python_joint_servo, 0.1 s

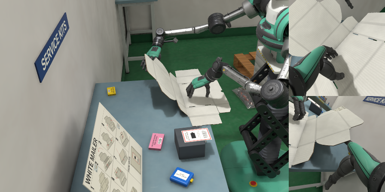R joints 55 17 -21 35 80 -71 -82, 631 -170 920, 12 28 -95, 36 88 30, 96, tips 17 -31 114, 26 143 98, 4 153 102, -18 145 97, -39 123 85. L joints 36 45 -67 117 22 -62 56, 407 54 882, -3 -10 -99, -95 30 0, 68, tips 15 -6 124, 21 -88 125, 4 -89 126, -13 -88 121, -27 -87 110. Torso joints 353. Base. Camera 626 1475 1830, 4 -83 -55, -100 0 -7
right.servo_j([0.955, 0.293, -0.362, 0.614, 1.403, -1.242, -1.432])
right.gripper.move(0.096)
right.move_thumb(0.017, -0.031, 0.114)
right.move_index(0.026, 0.143, 0.098)
right.move_middle(0.004, 0.153, 0.102)
right.move_ring(-0.018, 0.145, 0.097)
right.move_little(-0.039, 0.123, 0.085)
left.servo_j([0.635, 0.777, -1.167, 2.049, 0.391, -1.078, 0.973])
left.gripper.move(0.068)
left.move_thumb(0.015, -0.006, 0.124)
left.move_index(0.021, -0.088, 0.125)
left.move_middle(0.004, -0.089, 0.126)
left.move_ring(-0.013, -0.088, 0.121)
left.move_little(-0.027, -0.087, 0.110)
torso.move(0.353)
base.move(0.000, 0.000, 0.000)

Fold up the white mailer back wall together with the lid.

right.servo_j([0.953, 0.294, -0.362, 0.618, 1.403, -1.242, -1.431])
right.move_index(0.028, 0.148, 0.091)
right.move_middle(0.004, 0.153, 0.103)
right.move_ring(-0.018, 0.144, 0.098)
right.move_little(-0.038, 0.123, 0.085)
left.servo_j([0.626, 0.979, -1.126, 2.071, 0.535, -0.894, 0.898])
left.move_thumb(0.015, -0.005, 0.124)
left.move_little(-0.028, -0.090, 0.108)
